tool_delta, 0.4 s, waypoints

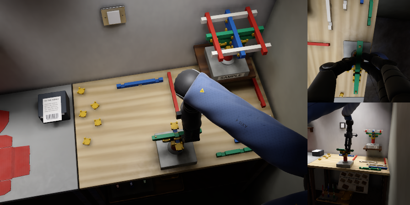R 108 1158 491, -2 100 -6, 18 -6 -98, 10, tips 0 -17 176, 15 16 177, -15 15 178. Base. Camera 1343, -1 88 47, 100 1 0

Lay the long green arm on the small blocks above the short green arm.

R500501492500500500490t500511495i500493497m500491497 B500500500
